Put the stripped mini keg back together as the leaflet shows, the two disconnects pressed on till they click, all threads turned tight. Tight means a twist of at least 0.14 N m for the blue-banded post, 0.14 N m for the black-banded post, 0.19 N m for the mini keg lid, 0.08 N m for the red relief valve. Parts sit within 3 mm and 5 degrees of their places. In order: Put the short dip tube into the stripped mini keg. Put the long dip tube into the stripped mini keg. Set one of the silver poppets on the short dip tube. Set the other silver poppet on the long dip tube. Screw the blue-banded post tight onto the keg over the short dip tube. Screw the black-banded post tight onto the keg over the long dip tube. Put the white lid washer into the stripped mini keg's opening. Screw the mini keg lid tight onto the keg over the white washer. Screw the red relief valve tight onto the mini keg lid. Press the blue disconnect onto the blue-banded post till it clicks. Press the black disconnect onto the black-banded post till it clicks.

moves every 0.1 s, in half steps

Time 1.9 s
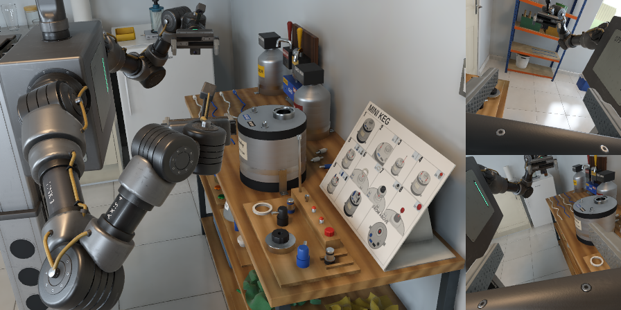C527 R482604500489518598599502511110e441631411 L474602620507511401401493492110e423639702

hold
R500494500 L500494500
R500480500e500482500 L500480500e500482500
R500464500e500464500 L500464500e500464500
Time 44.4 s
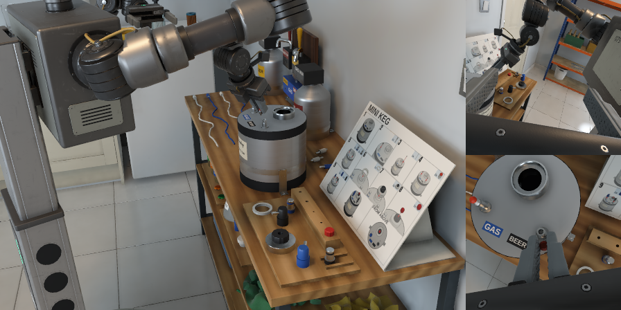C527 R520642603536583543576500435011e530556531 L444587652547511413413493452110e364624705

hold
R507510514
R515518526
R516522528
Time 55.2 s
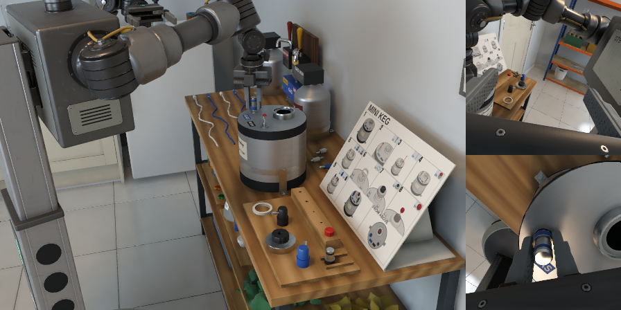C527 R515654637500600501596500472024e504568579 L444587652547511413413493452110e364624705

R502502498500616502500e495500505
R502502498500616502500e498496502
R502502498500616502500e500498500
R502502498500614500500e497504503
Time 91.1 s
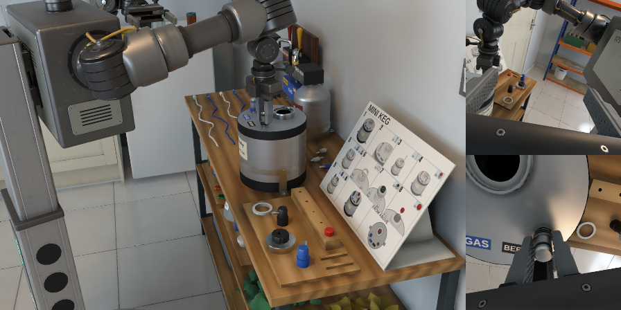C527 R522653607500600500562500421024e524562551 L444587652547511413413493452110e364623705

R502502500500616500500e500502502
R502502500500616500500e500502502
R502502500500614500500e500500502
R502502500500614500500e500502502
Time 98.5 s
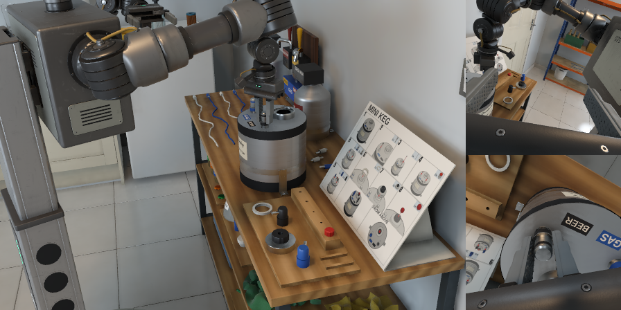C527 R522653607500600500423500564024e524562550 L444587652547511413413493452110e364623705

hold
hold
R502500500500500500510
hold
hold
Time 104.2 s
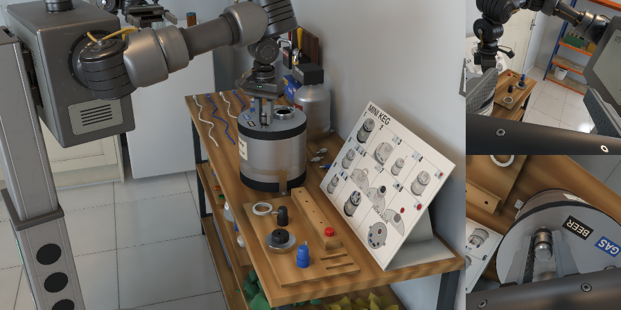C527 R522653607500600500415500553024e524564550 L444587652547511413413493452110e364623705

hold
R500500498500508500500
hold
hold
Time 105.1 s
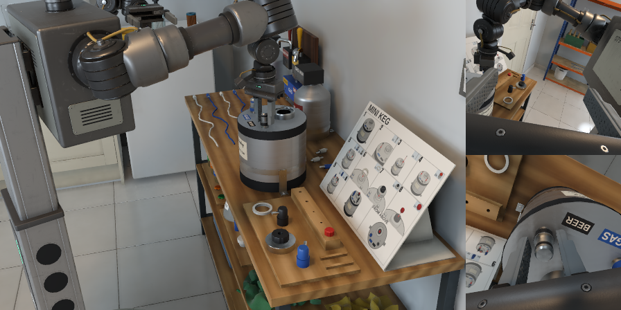C527 R522654607500600500424500565034e524563550 L444587652547511413413493452110e364623705

hold
R500498502500472500500
R500498502500426500500
R500500500500390500500
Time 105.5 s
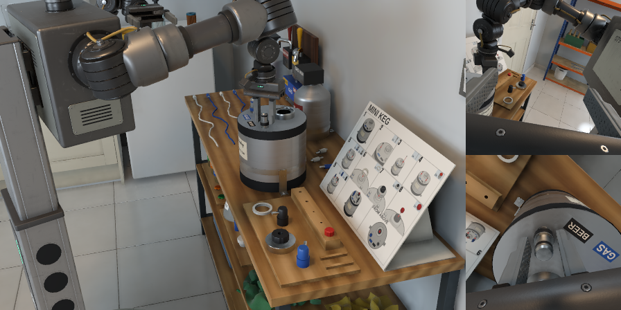C527 R522653607500600500411500545034e524562551 L444587652547511413413493452110e364623705

R500500500500378500500e490472506
R500500500500378500500
R500498500500376500500e485466511
R500500500500374500500
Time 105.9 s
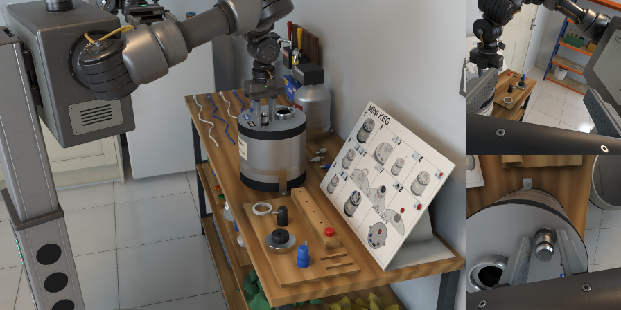C527 R522653607500600500414500449034e522556553 L444587652547511413413493452110e364623705

R500498500500374500500
R500500498500376500500
R500500498500378500500e493484503
R500500500500376500500e498494500
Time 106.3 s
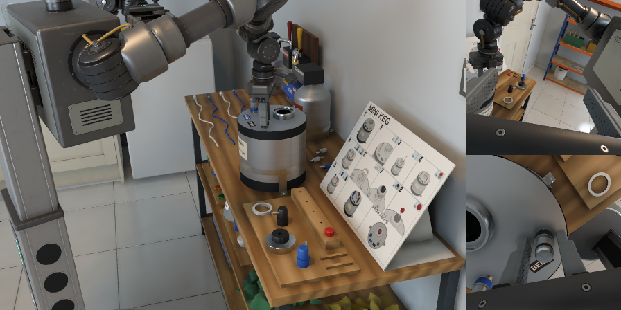C527 R522654607500600499476500403034e519551554 L444587652547511413413493452110e364623705

R500500500500376500500e500498500
R500500500500376500500e503504497
R500500500500376500500
R500500500500378502500e500498498
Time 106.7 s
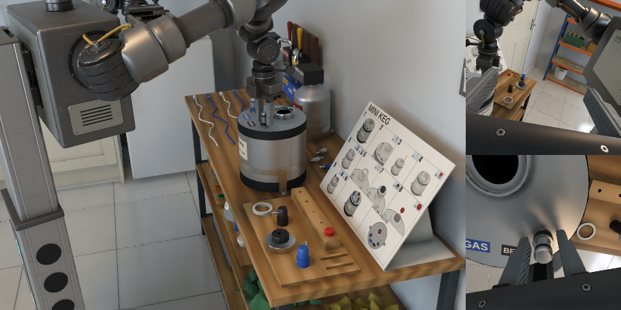C527 R522654607501600500569499428034e519551554 L444587652547511413413493452110e364623705

R500498500500378500500e503502497
R498500498500376500500
R500500498500376500500e500500500
R500498500500376502500
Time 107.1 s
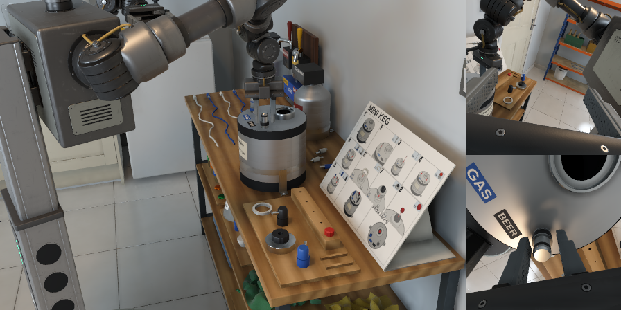C527 R522653607501600500600499497034e519551554 L444587652547511413413493452110e364623705

R500500500500376502500e502504498
R500500500500388500500e505508495
R500502500500412500500
R500500500500444500466
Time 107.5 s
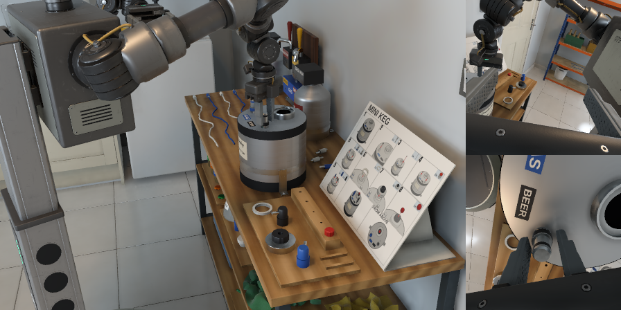C527 R522654607500600500569500572034e519552554 L444587652547511413413493452110e364623705

R500498500500474500500
hold
hold
hold
hold
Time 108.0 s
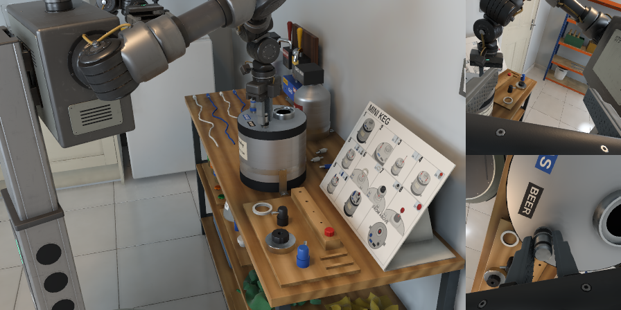C527 R522653607500600499564500577024e519551555 L444587652547511413413493452110e364623705

R502500502502528500500
R502500502502576500500
R502500502500610498500
R502500502500622498500
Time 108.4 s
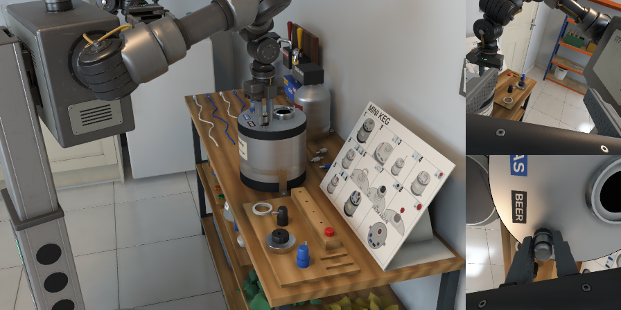C527 R522653607500600499591500541024e521554553 L444587652547511413413493452110e364623705

R502500502500626498500
R502500502502628498500
R502500502502626498500
R503500503500626498500
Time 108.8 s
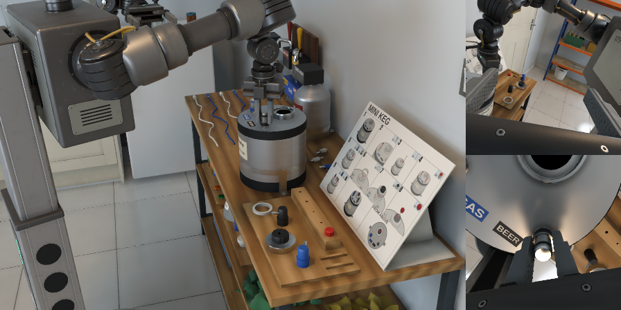C527 R522653607500600500589500454024e523560551 L444587652547511413413493452110e364623705

R503500503500626498500e502510500
R503500503500626498500
R504500501500626498500e500498500
R504500501500626498500e500500500
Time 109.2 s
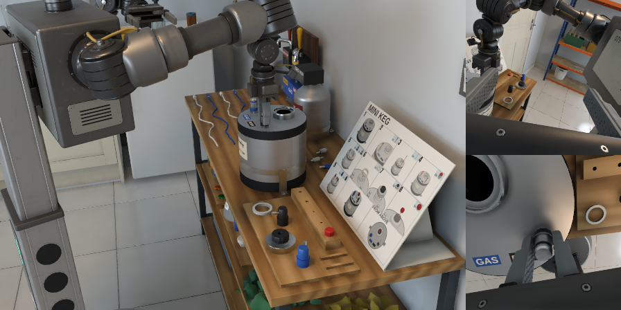C527 R521654607500600500531500405024e524563551 L444587652547511413413493452110e364623705

R504500501500626498500e497494503
R504500501500626500500e500502500
R504500501500626500500e497496503
R504500501498626500500
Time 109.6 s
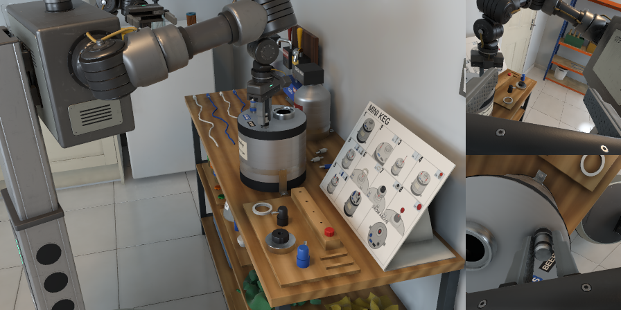C527 R521654607500600500436500423024e524562551 L444587652547511413413493452110e364623705

R504500499498626500500e500498500
R504500499500626500500e500500502
R502500498500626500500e497494503
R502500498500628500500
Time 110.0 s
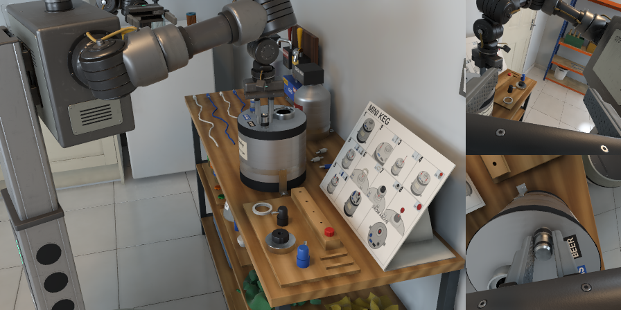C527 R522654607500600500400500490024e524562551 L444587652547511413413493452110e364623705

R502500498500624500500e500500500
R502500500500618500500
R502500498500590500500
R500500498500548500500
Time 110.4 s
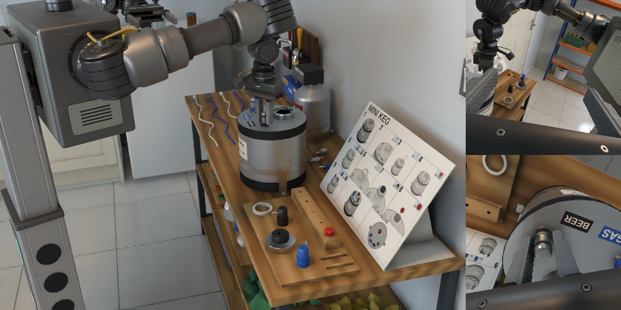C527 R522654608500600500427500568025e524564550 L444587652547511413413493452110e364623705

hold
hold
R500500500500514500500e497496505
R500500500500524500500
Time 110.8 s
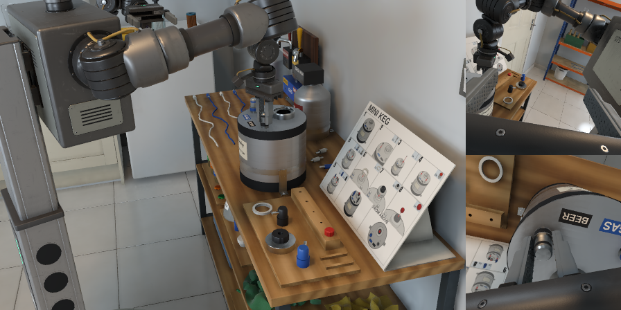C527 R522654607500600500438500579024e524564550 L444587652547511413413493452110e364623705

R500500500500524500500
R500500500500520500500
R500500500500514500500
hold
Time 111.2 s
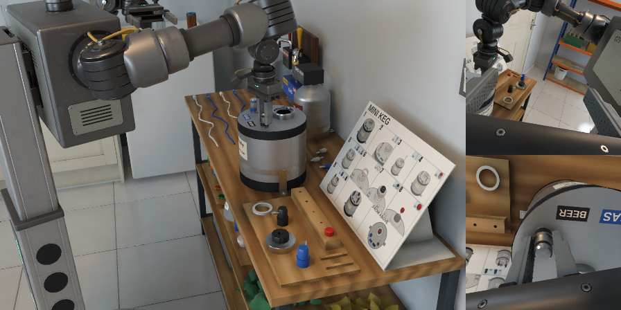C527 R522654607500600500448500586024e525565550 L444587652547511413413493452110e364623705

hold
R500500500500502500514
hold
hold
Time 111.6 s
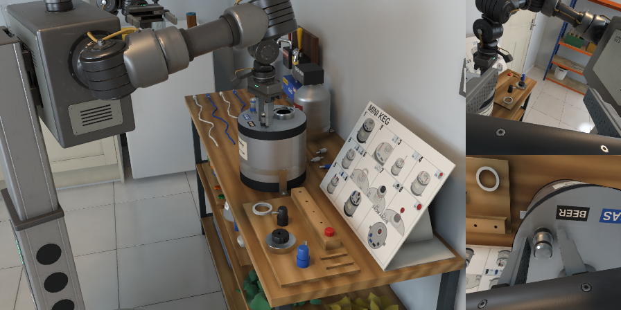C527 R522654607500600500450500586038e525565550 L444587652547511413413493452110e364623705

hold
R500498498
R500484498
R500464500
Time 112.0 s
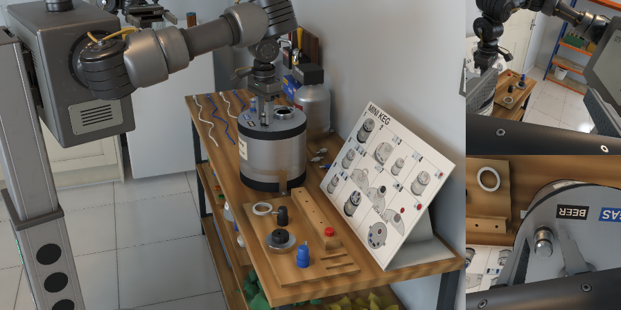C527 R522651607500600500450500587038e525564550 L444587652547511413413493452110e364623705

R498444498500498500500e491446494
R499436487500488498500e491432484
R495442460504456493500e502434453
R491462430507424487532
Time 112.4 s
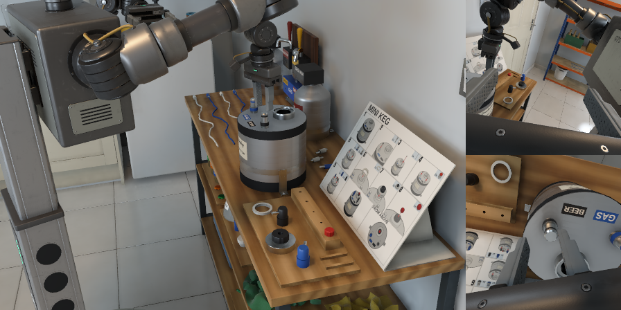C527 R521640602504600502433501574038e524552545 L444587652547511413413493452110e364623705

R490494416506402483500
R493522421502392480500
R493542437499390477500e516506448
R492550451495390474500e512512466
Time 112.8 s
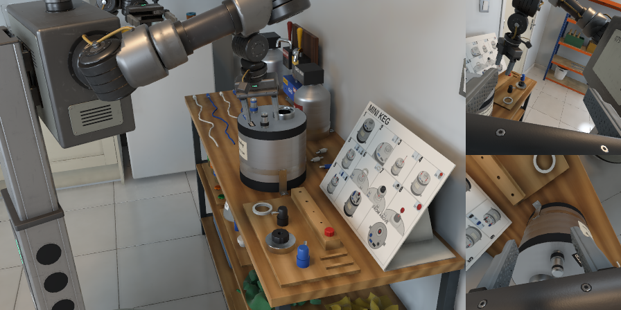C527 R520644588513599510402512516068e528549530 L444587651547511413413493452110e364623705

R493554459492392472500
R496558464490390469500
R499560467487392466500
R501562469485392464500e511546494
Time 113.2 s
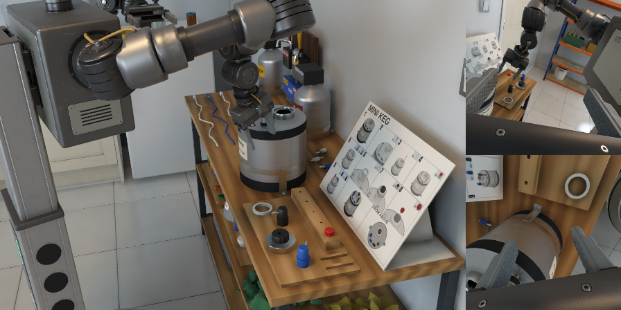C527 R519656580524595518425530441070e531557526 L444587652547511413413493452110e364623705

R500564473482394461500e510552500
R499566475478396458500e511566494
R499570477475398456500e514598483
R501574478473402455500e510610472
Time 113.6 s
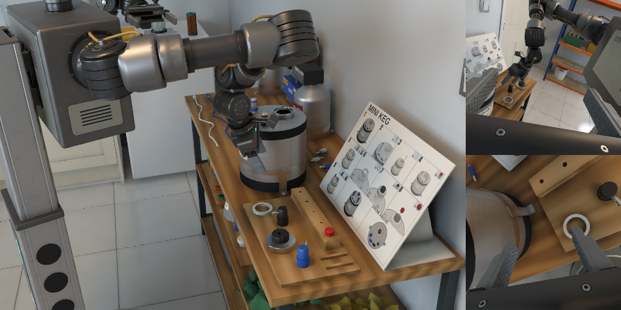C527 R518671575536589527506527404070e533571524 L444587652547511413413493452110e364623705

R501578478473410455500e505606468
R500576480476422460500e499592457
R500564484480440469500e496582442
R501546488486462479500e493572439
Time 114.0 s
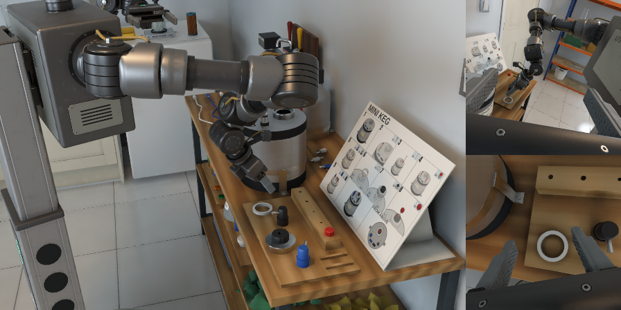C527 R518686571543584533556504417070e534591515 L444587652547511413413493452110e364623705

R501526494492480488500e493550456
Re496522479
R500500502500498498500
hold
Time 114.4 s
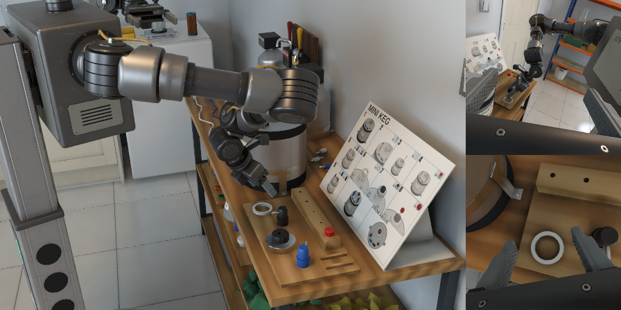C527 R519688570545583534561499421070e533598510 L444587652547511413413493452110e364623705

hold
R500516500
R500534500
R498550500
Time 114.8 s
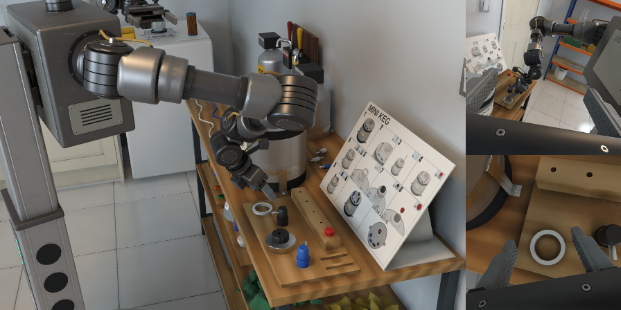C527 R519692571545583534561499421070e532601508 L444587652547511413413493452110e364623705

R498556500
R498550500502500500500
R498538500e487534477
R500520500e490524479
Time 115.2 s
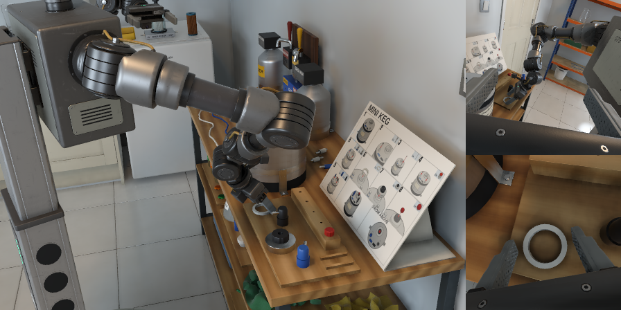C527 R518703571545583534561500421070e529609504 L444587652547511413413493452110e364623705

R500506500e494512489
hold
hold
hold
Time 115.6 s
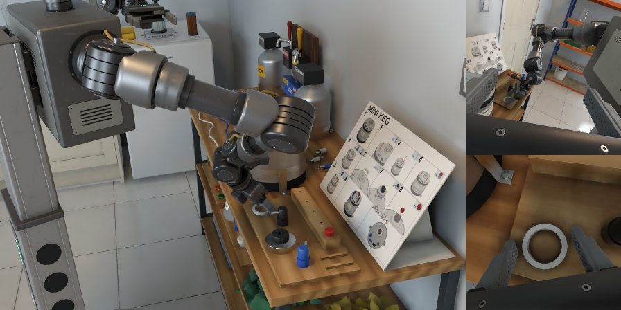C527 R518703571545583534561500421070e529611502 L444587652547511413413493452110e364623705

R500500500500500500496
hold
hold
R500498500500500500496
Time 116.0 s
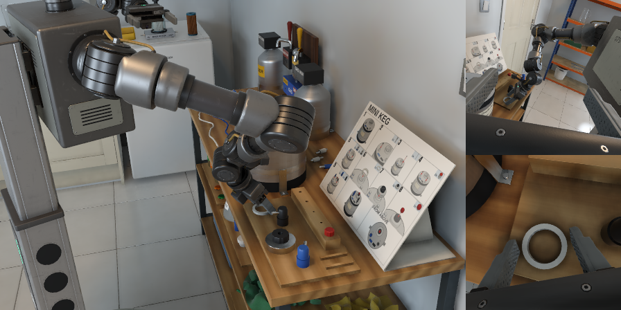C527 R518703571545583534561500421066e529611503 L444587652547511413413493452110e364623705

hold
R500500500500500500496
hold
R500500500500500500496
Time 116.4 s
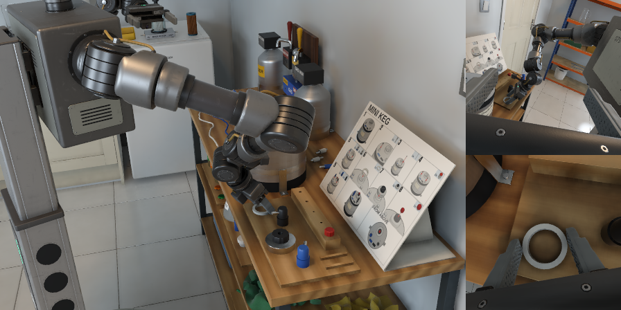C527 R518703571544583534561500421058e529611503 L444587652547511413413493452110e364623705

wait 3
R500500500500500500496
hold
hold
R500484500
R502466500
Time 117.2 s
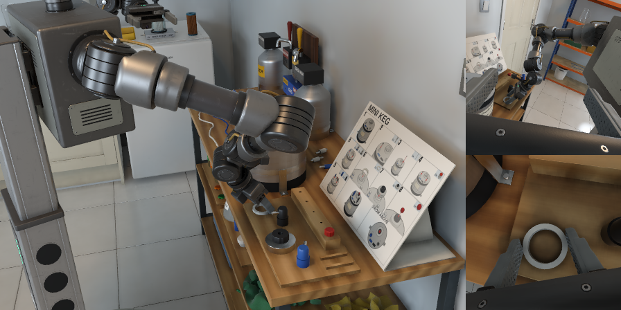C527 R518702571545583534561500421056e529610502 L444587652547511413413493452110e364623705

R514440501
R527420506500498502500e517438508
R540402513500496502500e522412513
R545396518498496500500
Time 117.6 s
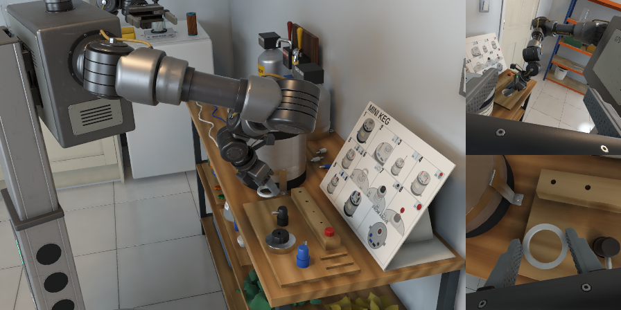C527 R523686572543583535562501422056e532598503 L444587652547511413413493452110e364623705

R548392525498494500500
R548394531498492500500
R546398541500490500500
R546402553500490500500e501422515
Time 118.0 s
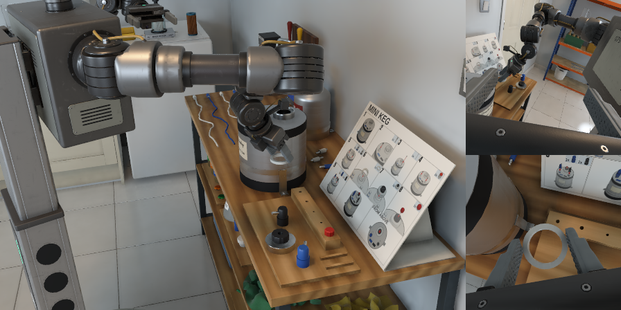C527 R532667577542583537566500425056e534580504 L444587652547511413413493452110e364623705

R543410567500490500500e499430531
R536420580500490500500e497442542
R520436595500488500500e496460567
R505452606500488500500e493470580
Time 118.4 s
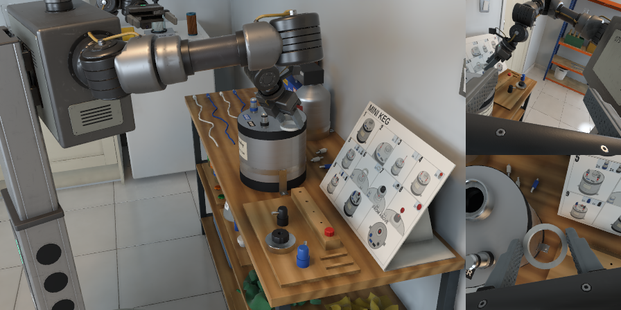C527 R540649592539583540571500430056e534567513 L444587652547511413413493452110e364623705

R488476602500490498500e490486590
R476492591502492498500e487494585
R472502570502494500500e488500563
R478504542e491504539
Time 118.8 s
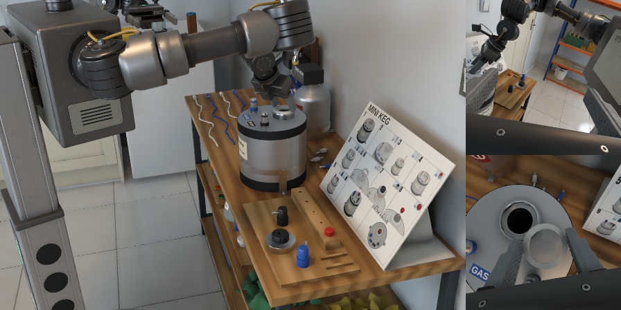C527 R537644613536583542576500435056e532565530 L444587652547511413413493452110e364623705

R488502518e496504518
hold
R500500500
R500500500
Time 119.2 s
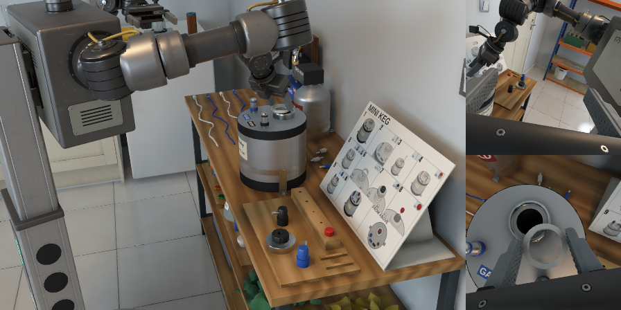C527 R535645616536583543576501436056e531566533 L444587652547511413413493452110e364623705

R502502502
R505504513
R508508528
R509510541
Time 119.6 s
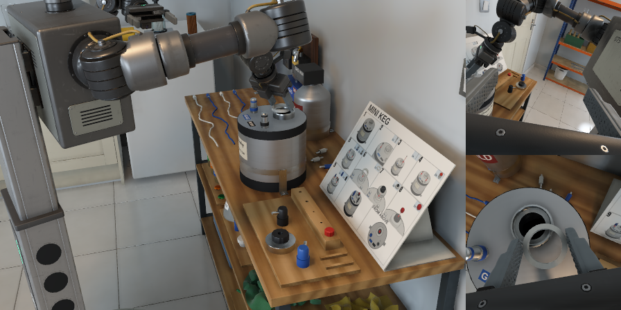C527 R536646619536583543576501435056e531567535 L444587652547511413413493452110e364623705

R512512548
R510514539500500498500
R506516528
R503518513
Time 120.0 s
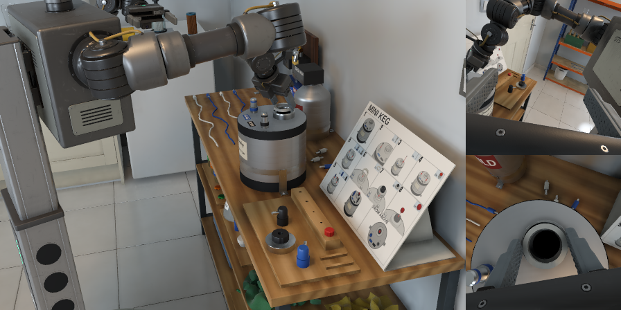C527 R538649628536583543576500436056e529570542 L444587652547511413413493452110e364623705

R502516502
R500510498
hold
R500500500
hold
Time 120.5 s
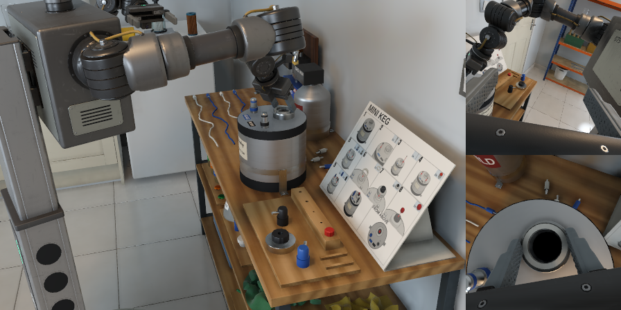C527 R538651628536583543576500435056e529572543 L444587652547511413413493452110e364623705

R500500500500500500512
hold
hold
hold
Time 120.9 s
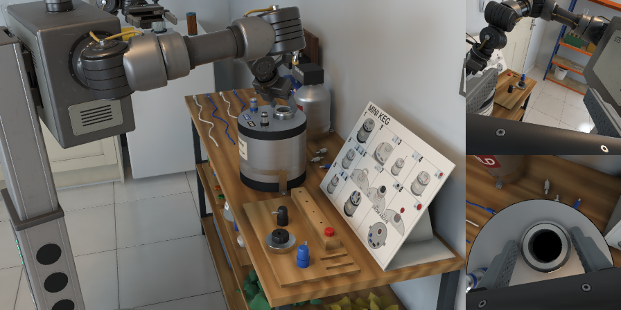C527 R538651628536583543576500435068e529572543 L444587652547511413413493452110e364623705

R500498498
R501484496
R501468488498498502500
R498452463496496501500
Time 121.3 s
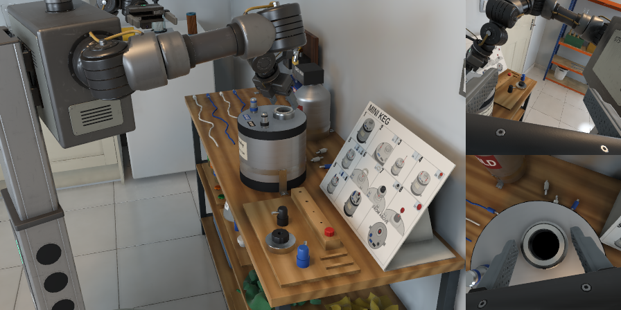C527 R538647626535583542577500436068e529570542 L444587652547511413413493452110e364623705

R499446432491494502500
R497456403487490503500
R497474383483488504496
R495500374480486506500e512476408
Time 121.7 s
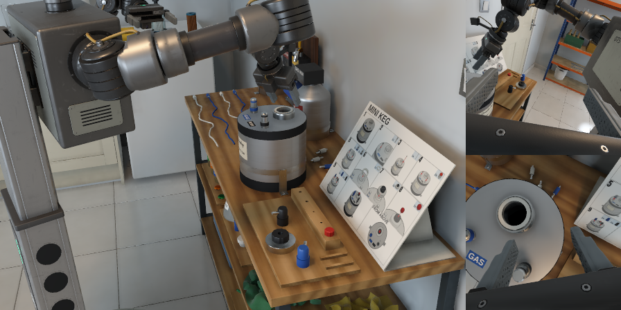C527 R538639606531588537581495442065e531561527 L444587652547511413413493452110e364623705

R493522375480484508500e510490410
R490542379477482509496
R487554382477482509500
R487564384477482509500
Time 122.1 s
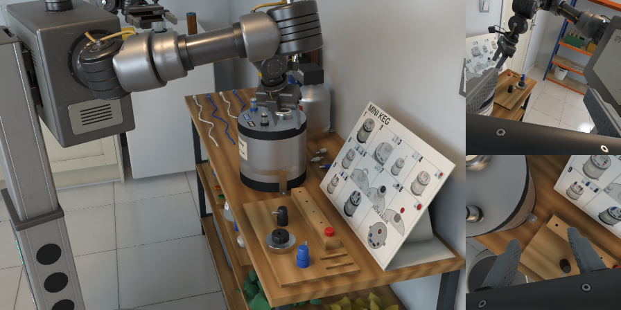C527 R535648580522594526588492454060e533562509 L444587652547511413413493452110e364623705

R487566391479480510500
R486572395479480510500
R486574397479482510500
R484578398479482510497e495536448
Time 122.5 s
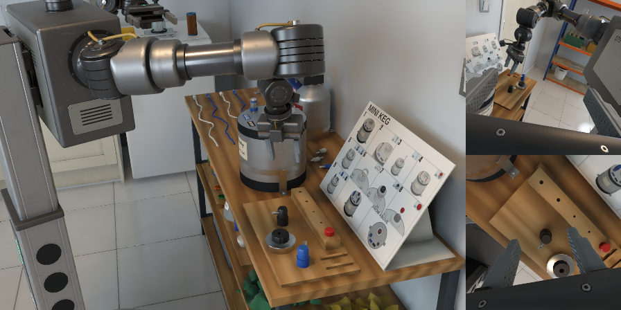C527 R532663559512598514594493468060e533570495 L444587652547511413413493452110e364623705

R483578400481482510497e493538449
R483580402483484511500e490538451 Le502502500
R484578404485484511500
R485574411490486510500
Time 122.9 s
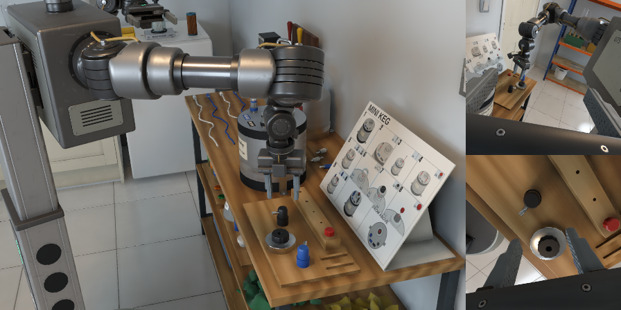C527 R529678541504600505598497479057e531578485 L444587652547511413413493452110e364623705

R485568421490490506500
R488550442493494503500
R494530464
R496516481500498502500
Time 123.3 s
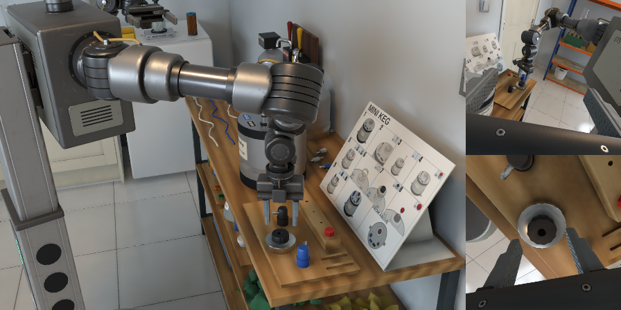C527 R527689528501600500599499484057e529584478 L444587652547511413413493452110e364624705

hold
hold
hold
R500518502
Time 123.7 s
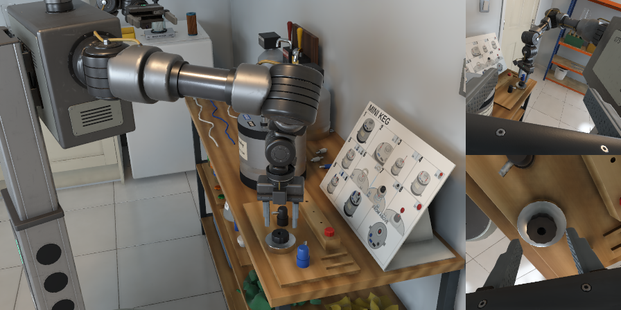C527 R527690527500600500599500485057e528585477 L444587652547511413413493452110e364624705

R497536503498502500500
R498546502
R500540502
R500524500
